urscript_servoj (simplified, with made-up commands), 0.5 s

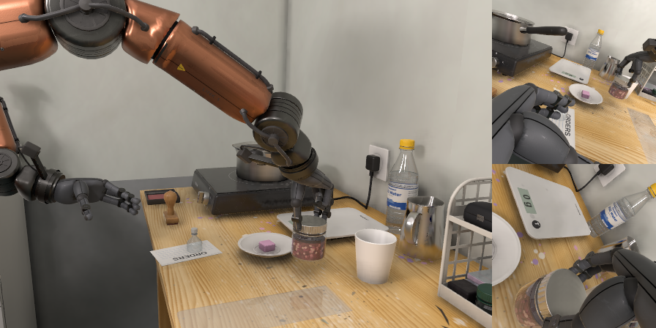R joints 32 57 -28 57 53 29 -65, 541 -603 99, 0 0 -100, 95 -31 0, 51, tips 13 9 104, 20 73 105, 5 73 105, -8 36 46. L joints -9 81 26 108 -20 -49 31, 382 -287 118, -17 -91 -38, -98 19 -1, 81, tips 13 11 103, 17 -88 105, 3 -90 105, -11 -90 102. Torso joints 106. Camera -155 -835 362, 87 45 -21, 46 -89 1
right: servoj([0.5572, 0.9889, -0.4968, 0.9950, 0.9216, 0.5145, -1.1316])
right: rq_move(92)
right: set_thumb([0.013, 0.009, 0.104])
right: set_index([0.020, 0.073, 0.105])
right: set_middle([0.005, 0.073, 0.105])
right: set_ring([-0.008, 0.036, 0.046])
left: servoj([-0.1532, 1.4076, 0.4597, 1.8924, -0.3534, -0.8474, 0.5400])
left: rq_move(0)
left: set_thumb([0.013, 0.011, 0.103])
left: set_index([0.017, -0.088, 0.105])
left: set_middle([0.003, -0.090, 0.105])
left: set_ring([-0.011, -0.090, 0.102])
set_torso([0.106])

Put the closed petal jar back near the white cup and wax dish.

right: servoj([0.6798, 1.2116, -0.4920, 0.5570, 0.8689, 0.7290, -1.0895])
right: rq_move(141)
right: set_thumb([0.015, 0.045, 0.095])
right: set_index([0.018, 0.053, 0.103])
right: set_middle([0.005, 0.055, 0.101])
left: servoj([-0.1532, 1.4082, 0.4597, 1.8916, -0.3544, -0.8469, 0.5404])
left: set_thumb([0.013, 0.010, 0.103])
left: set_index([0.017, -0.089, 0.105])
